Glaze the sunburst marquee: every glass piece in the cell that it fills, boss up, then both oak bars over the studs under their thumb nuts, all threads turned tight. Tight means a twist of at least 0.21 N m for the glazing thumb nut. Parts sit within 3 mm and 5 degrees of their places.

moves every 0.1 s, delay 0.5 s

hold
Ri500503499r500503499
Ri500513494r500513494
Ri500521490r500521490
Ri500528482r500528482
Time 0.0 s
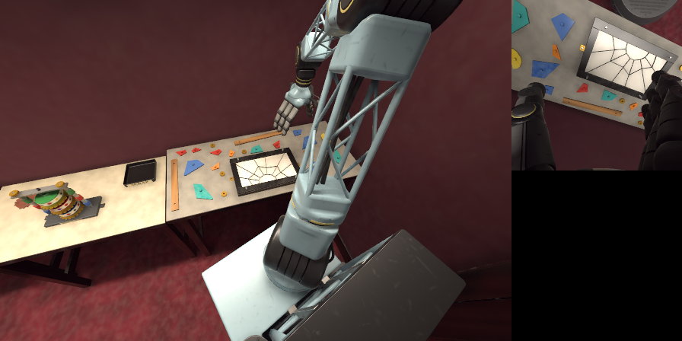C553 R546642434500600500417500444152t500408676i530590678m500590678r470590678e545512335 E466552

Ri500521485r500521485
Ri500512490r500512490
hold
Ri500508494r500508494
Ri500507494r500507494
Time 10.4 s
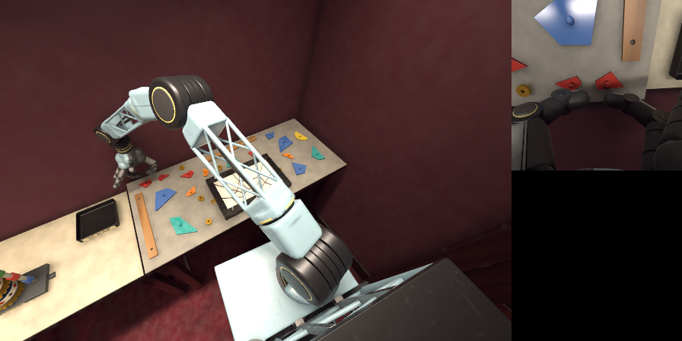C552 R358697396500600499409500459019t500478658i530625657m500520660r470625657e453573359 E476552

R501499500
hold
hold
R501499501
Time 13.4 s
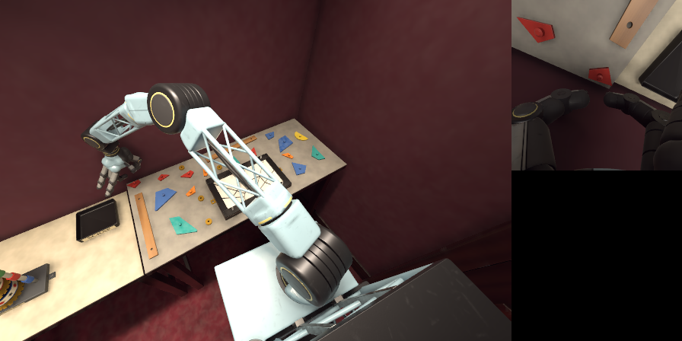C552 R342696396482598508455499411019t500478658i530625657m500520660r470625657e454576361 E476552

hold
R500507506497498499500
R500513507t500498500
R500517507
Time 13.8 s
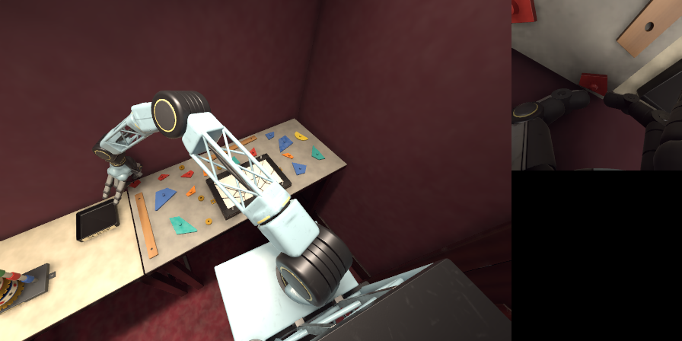C552 R340705395479597510460501408018t500479658i530625657m500520660r470625657e452579362 E476552

R500516506t500497501
R500513506
R499509506
hold
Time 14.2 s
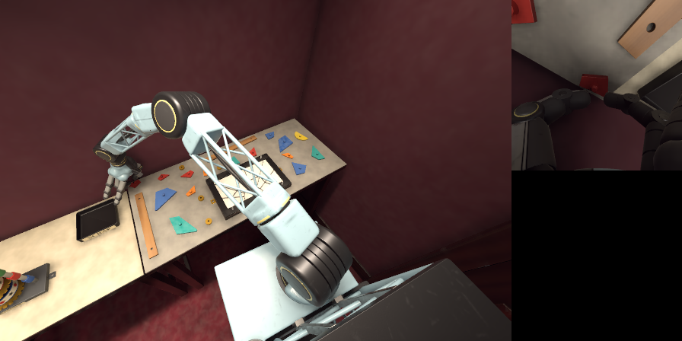C552 R340707395479597510460501409017t500479658i530625657m500520660r470625657e451580362 E476552

hold
R505500505
R510496504
R510489503
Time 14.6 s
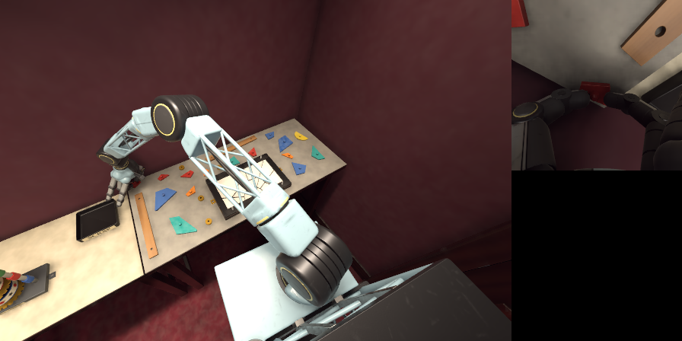C552 R340711395479597511459501409019t500478658i530625657m500520660r470625657e450582362 E476552

R505484502497498499500
R495487502t500499500
R489493503
R490496504
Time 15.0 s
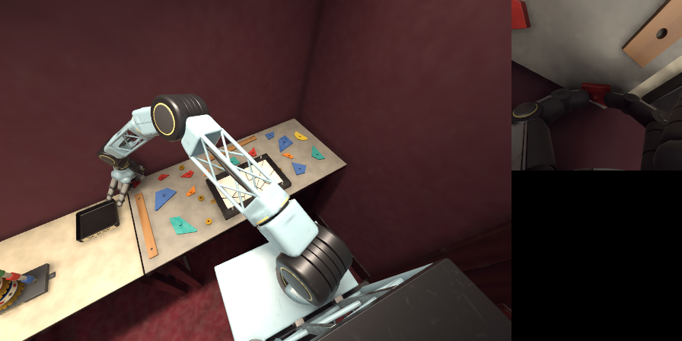C552 R343710395479597510460501408019t500478658i530625657m500520660r470625657e452580363 E476552

hold
R495498504
Rt500499500
R496499504t500500499
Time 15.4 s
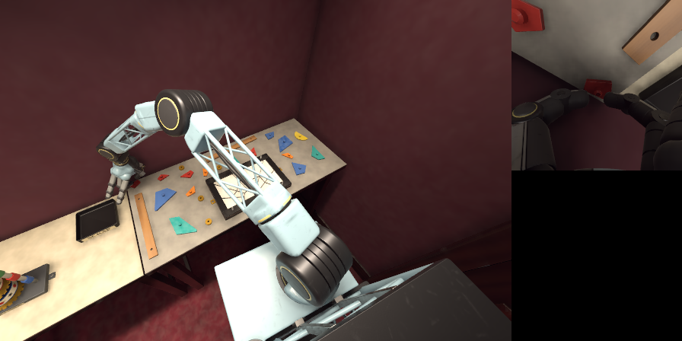C552 R342705395479597508460499408019t500477658i530625657m500520660r470625657e453579363 E476552

R496505504t500500499
R496511503t500500499
R496516503t500500501
R497517504t500500501
R499512506
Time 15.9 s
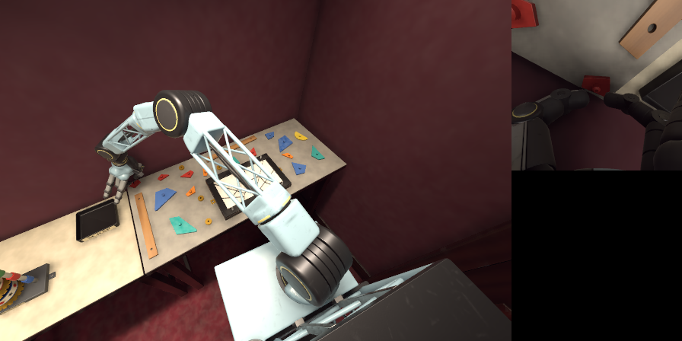C552 R341705396478597509458499409019t500477658i530625657m500520660r470625657e453579363 E476552

R500508506
hold
R499504506
R499504506
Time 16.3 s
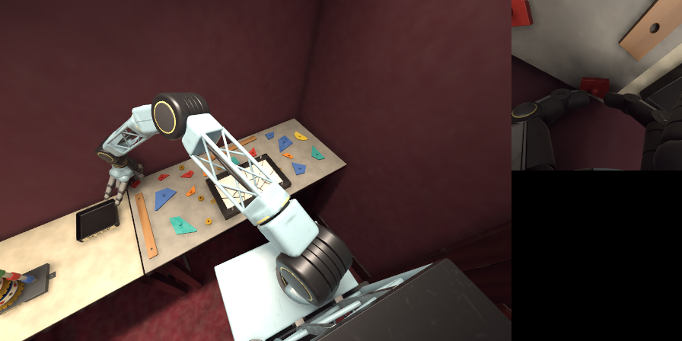C552 R340709395478597510459501409019t500477657i530625657m500520660r470625657e450581362 E476552

hold
R500503506
R505500505
R509495505
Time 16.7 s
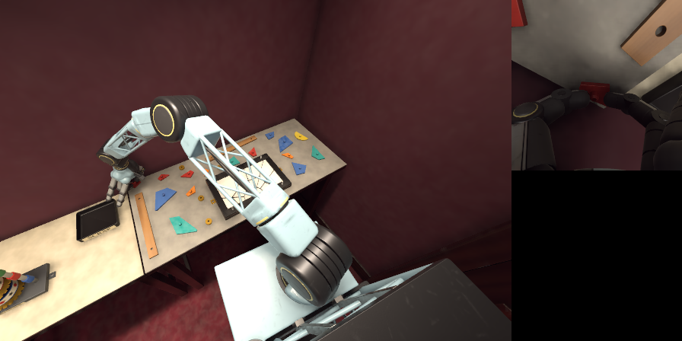C552 R340711396479597511459502409018t500478658i530625657m500520660r470625657e450582362 E476552

R509488504
R505484502
R496488501t500498500
R489493502
R490496503
hold
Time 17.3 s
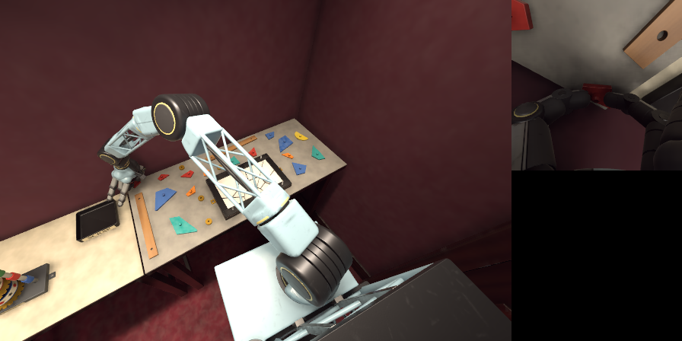C552 R343709396479597510461501408018t500479658i530625657m500520660r470625657e453580363 E476552

hold
R496498504
R496499504
R494504505t500498500
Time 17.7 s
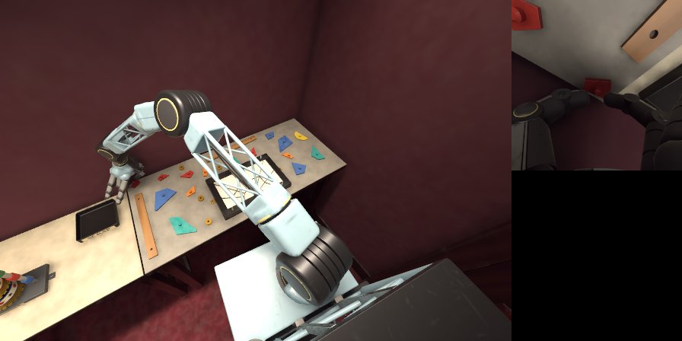C552 R341705395479597508460499409018t500478658i530625657m500520660r470625657e452579363 E476552

R493510505499496497500
R493515505
R494517505
R497513507496495497500
R498509508t500501500
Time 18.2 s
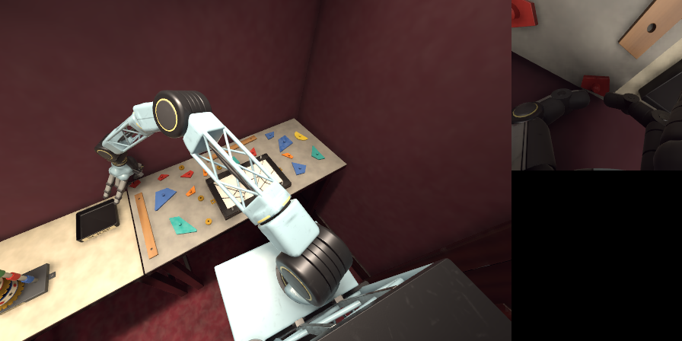C552 R341705396478597509458499409019t500478658i530625657m500520660r470625657e452579363 E476552

R498507508
hold
hold
R504503506
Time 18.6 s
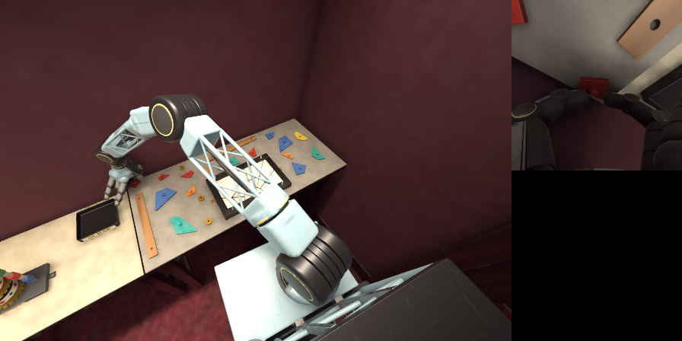C552 R339709396479597512457502410020t500476658i530625657m500520660r470625657e449582361 E476552

R508498506494494498500
R509491505495494498500t500499501
R505485505496495499500
R495487504496496499500
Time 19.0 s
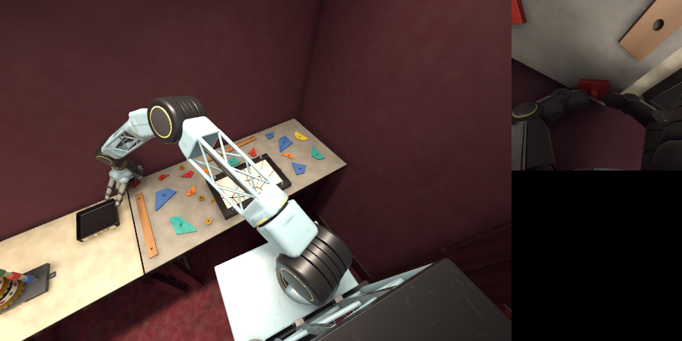C552 R339710396479597513457503410019t500478658i530625657m500520660r470625657e448582361 E476552

R488492505
R488494506t500497500
R491496506499495498500
Rt500496500
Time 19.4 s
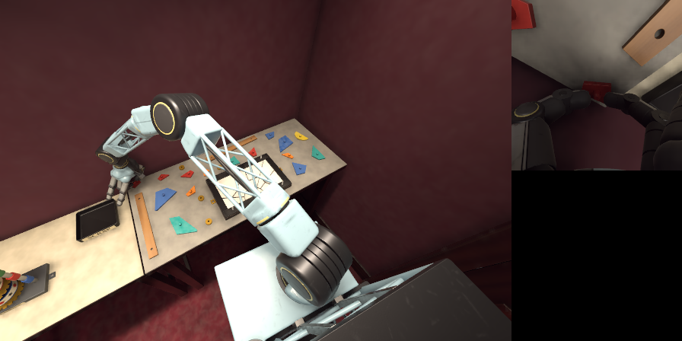C552 R342707395480597510461501408017t500479658i530625657m500520660r470625657e452579362 E476552

hold
hold
R493503507t500496500
R493509508
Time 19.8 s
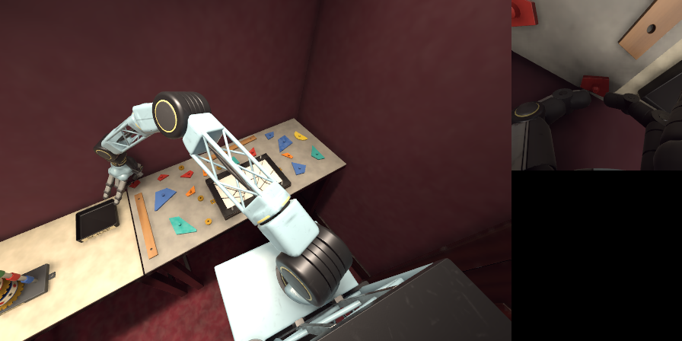C552 R340705395478597509459499409017t500479658i530625657m500520660r470625657e452580363 E476552

R493513508
R494516508497492496500
R495515509t500500501
R496512509t500501500
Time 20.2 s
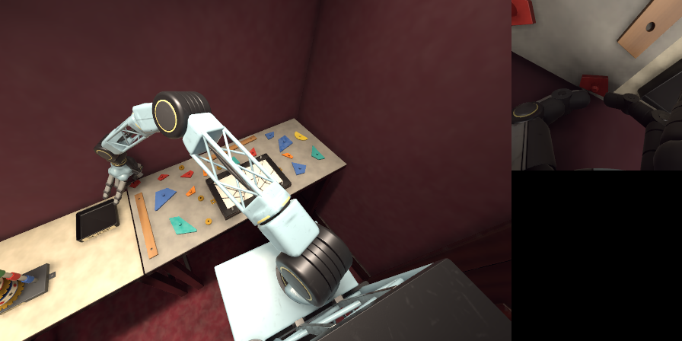C552 R340706395478597509458499409019t500478658i530625657m500520660r470625657e451580363 E476552

hold
R496509509t500502500
hold
Rt500502500
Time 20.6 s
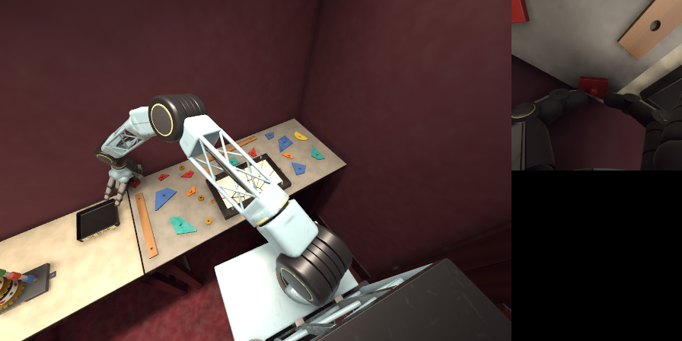C552 R339709396478597513459503409021t500475658i530625657m500520660r470625657e449581361 E476552

R497508509
R501504508
R506500507
R507493506
R504487506494494498500
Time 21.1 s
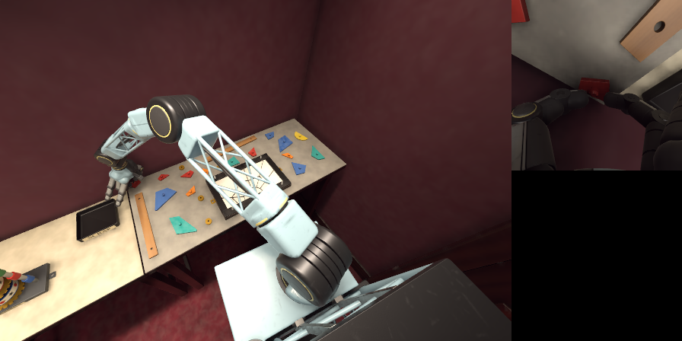C552 R339709396479597514459504409019t500477658i530625657m500520660r470625657e448581360 E476552

R495487506t500497500
R488491507t500496500
R487493508t500495500
R490494508498494498500t500494500
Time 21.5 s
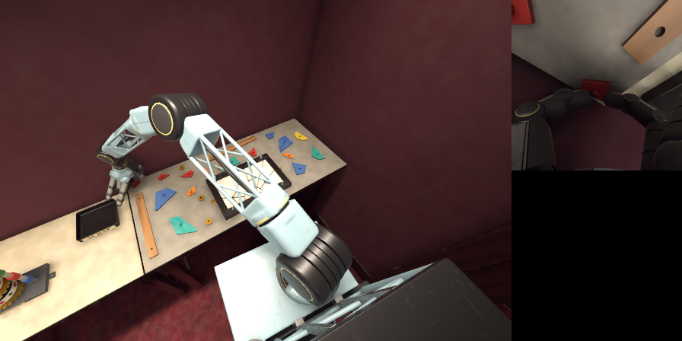C552 R342708395480597511462502408016t500481658i530625657m500520660r470625657e451580362 E476552

Rt500494501
Rt500494501
R493496509t500494501
R492501509t500494501
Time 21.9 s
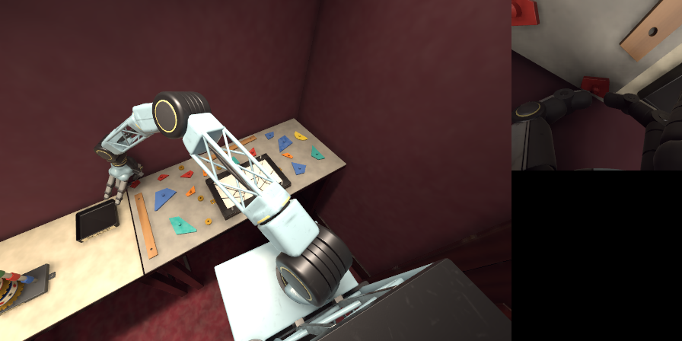C552 R340706395478597509460499408015t500481657i530625657m500520660r470625657e452580363 E476552

R492507510499492495500
R492511510t500495501
R493514511497492495500
R494514511
R494514511t500500501
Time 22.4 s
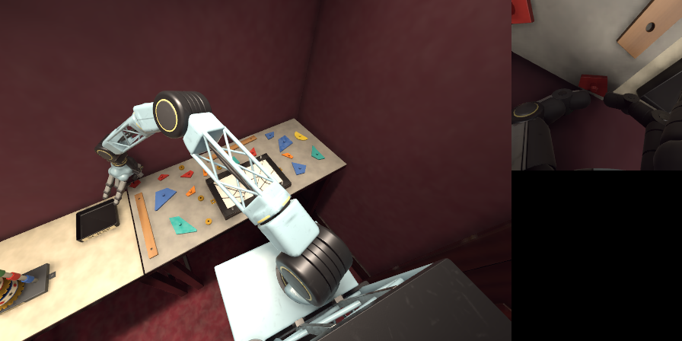C552 R340706395477597508460498408018t500479657i530625657m500520660r470625657e452580363 E476552

Rt500501500
R494510511t500502500
Rt500503499
Rt500503499
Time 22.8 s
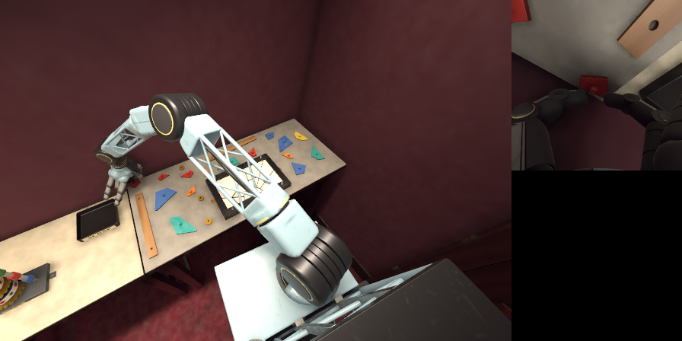C552 R339708396478597513459503409022t500474658i530625657m500520660r470625657e449580361 E476552

R494509510t500504499
R498506509
R503502508
R504495507491493496500t500501500
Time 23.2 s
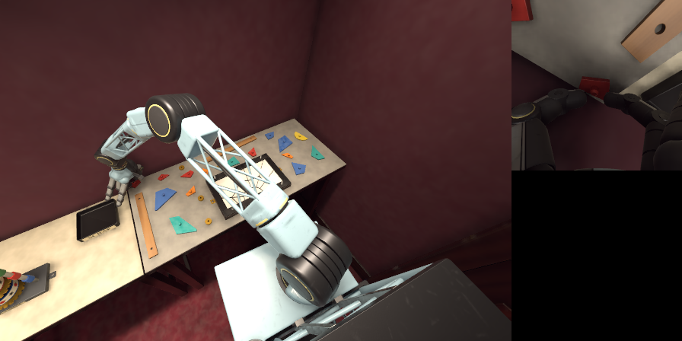C552 R339708396478596515461506408022t500475659i530625657m500520660r470625657e448579360 E476552

R503490507
R495488508
R488490509t500496500
R488492510t500494501
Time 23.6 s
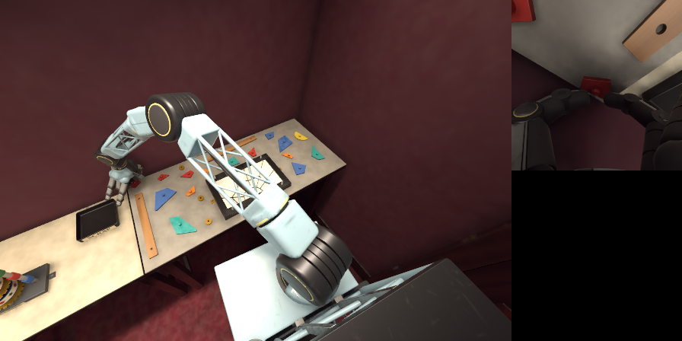C552 R341707396479597514461504408017t500480658i530625657m500520660r470625657e450579360 E476552

R490493510t500493501
Rt500492501
Rt500491501
R492494510499491496500t500491501
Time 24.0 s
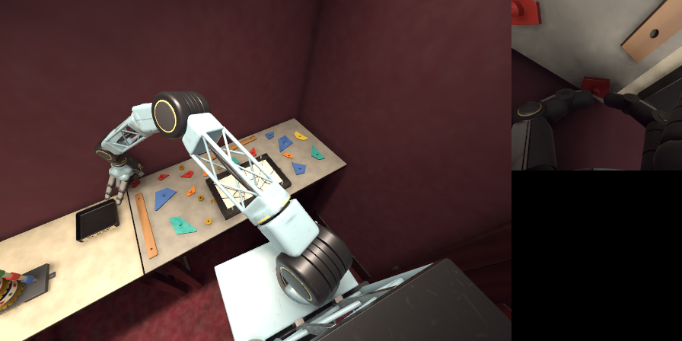C552 R340706395479597509462500408014t500483657i530625657m500520660r470625657e451580363 E476552

R492499510t500491501e497521509
R492505511499491495500
R493509512t500493501
R494512513
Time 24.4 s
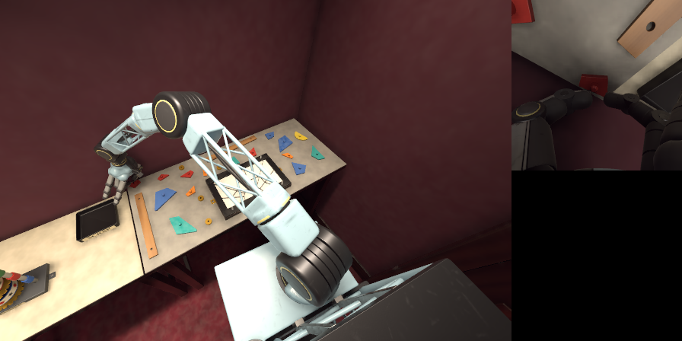C552 R340706395477597508460498409015t500481657i530625657m500520660r470625657e452580363 E476552

R494513513
R494512513t500498500
R494511513t500499500
Rt500501500
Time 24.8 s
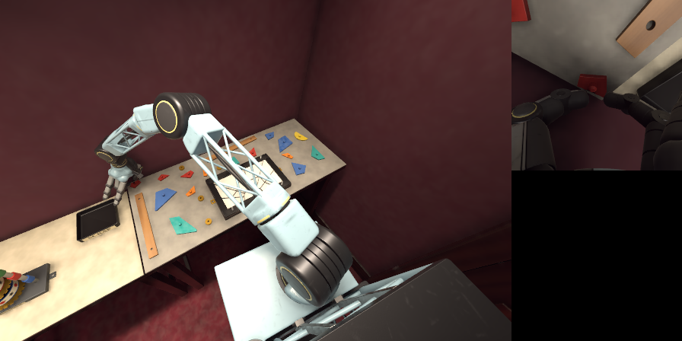C552 R339707396477597511460501409021t500476658i530625657m500520660r470625657e450581363 E476552

hold
Rt500502500
R492508511
R493501508493496496500t500501500
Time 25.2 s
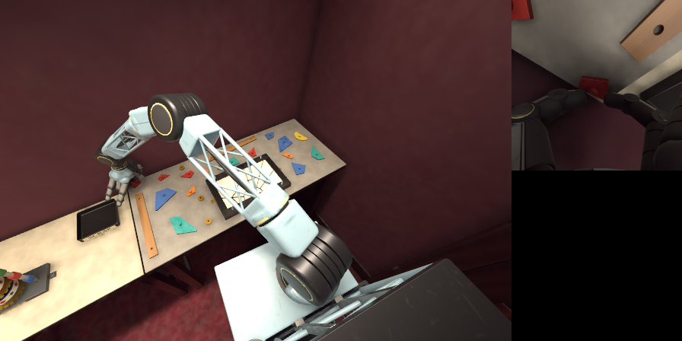C552 R339708396477596515463506407023t500474658i530625657m500520660r470625657e449580361 E476552

R495494505496497497500t500501500
R495492502495500496500
R497491502493502496500
R498494504493506497500
R499495507494509498500
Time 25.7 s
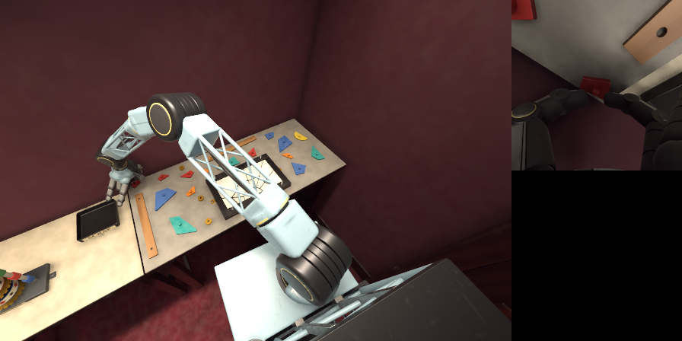C552 R340708396477596516463506407020t500477658i530625657m500520660r470625657e449578360 E476552

R498495508495509498500
R498497508496507499500
R499498506497503499500
hold
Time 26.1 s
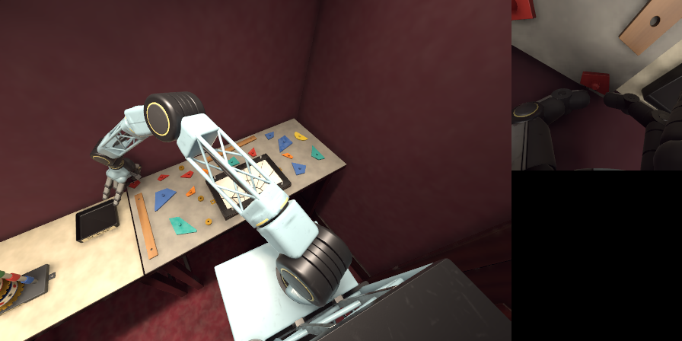C552 R339705395480597514456504411018t500478658i530625657m500520660r470625657e449579359 E476552

hold
R501506504
R502512505
R502516505
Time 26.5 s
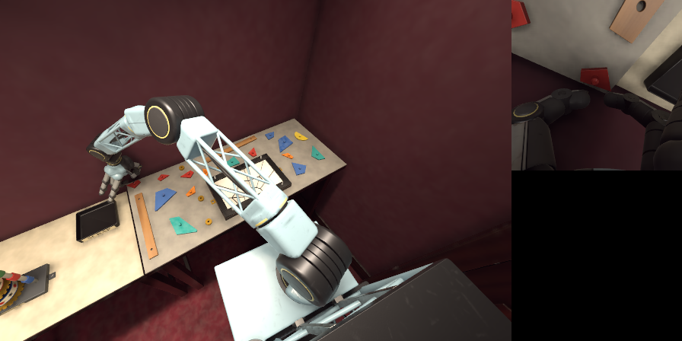C552 R338704396482598512444500417018t500478658i530625657m500520660r470625657e448581359 E476552

R501515504
R500511503
R500508503
hold
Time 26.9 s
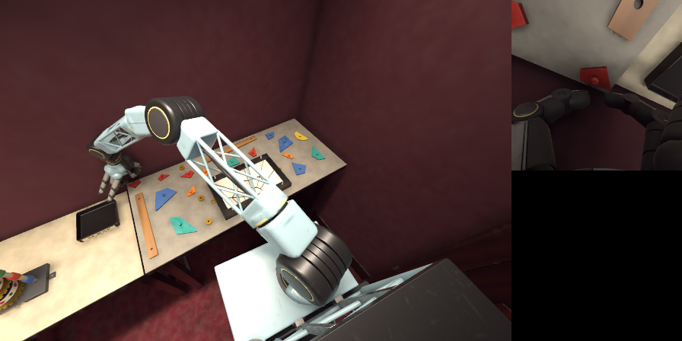C552 R338705397483598512444500417019t500478658i530625657m500520660r470625657e447582359 E476552

hold
hold
R502499500498504501500
R504497498499509501500
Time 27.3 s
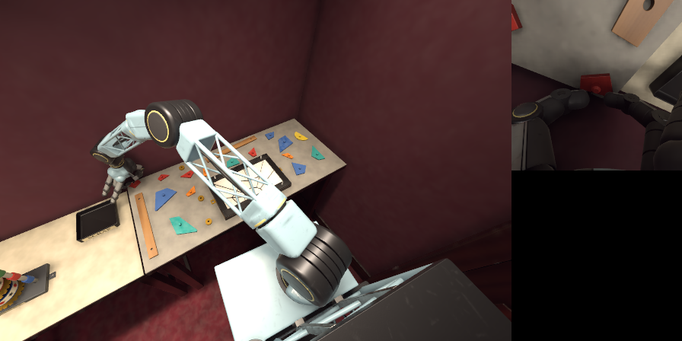C552 R338710397483598513443501418019t500477658i530625657m500520660r470625657e446584359 E476552

R505496496499509501500
R505496497499508501500t500501500
hold
hold
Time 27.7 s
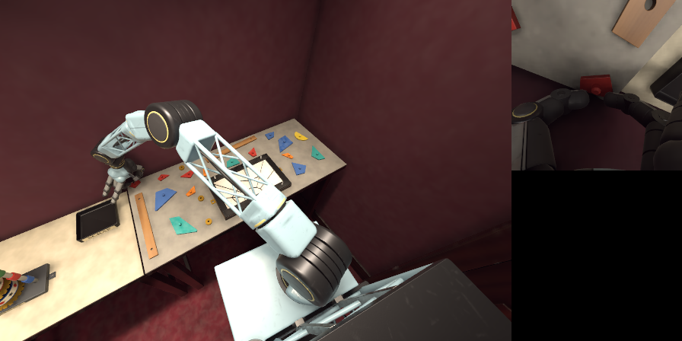C552 R339710397483598513441500419019t500477658i530625657m500520660r470625657e447583358 E476552

hold
hold
hold
R500500499
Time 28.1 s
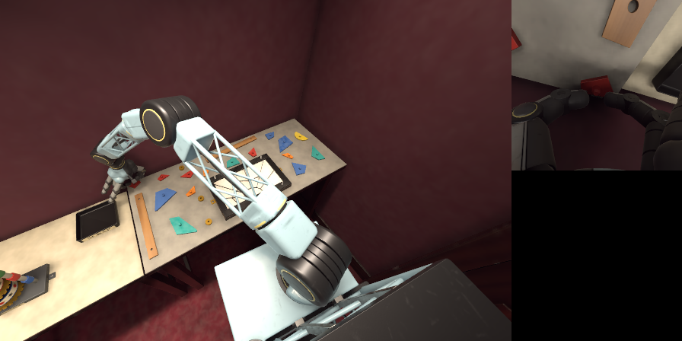C552 R340708396483597515432499426019t500477658i530625657m500520660r470625657e446580356 E476552

hold
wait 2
R500503500
R500506499
R500507499
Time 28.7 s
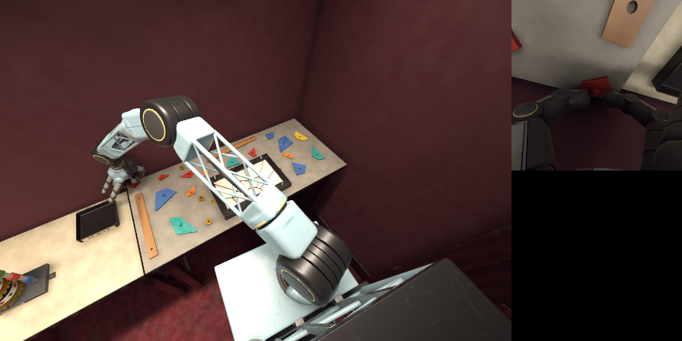C552 R340709395483598514432499426019t500478658i530625657m500520660r470625657e446580356 E476552

R500506500
R500504500
R500502500
hold
hold
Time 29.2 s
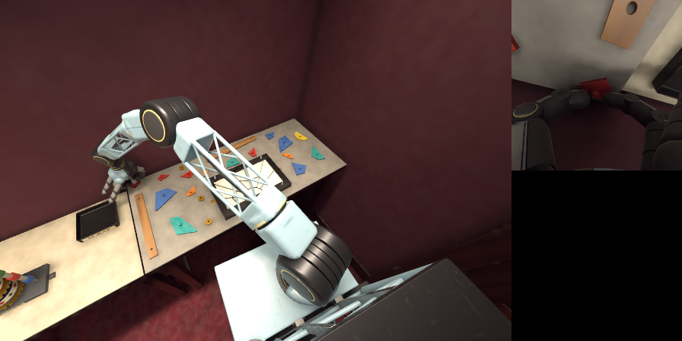C552 R340710395483598514432499426019t500478658i530625657m500520660r470625657e446581356 E476552

Rt500503500m500497500
Rt500504500m500495500
hold
Rt500500501m500495500
Rt500498500m500495500
